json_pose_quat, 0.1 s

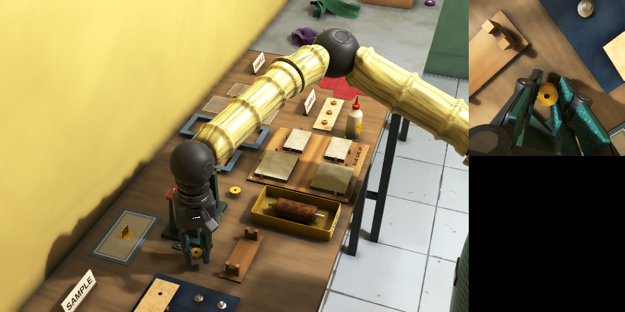R 720 125 39, 0 0 -100, 83 56 0, 23. Camera 311 946 931, 30 -76 -58, -93 -37 0
{"arm": {"position": [0.720, 0.125, 0.039], "rotation": [0.000, -0.470, -0.883, -0.002], "gripper": 0.023}}

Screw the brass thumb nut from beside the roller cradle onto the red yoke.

{"arm": {"position": [0.720, 0.124, 0.080], "rotation": [0.000, -0.363, -0.932, -0.002], "gripper": 0.013}}
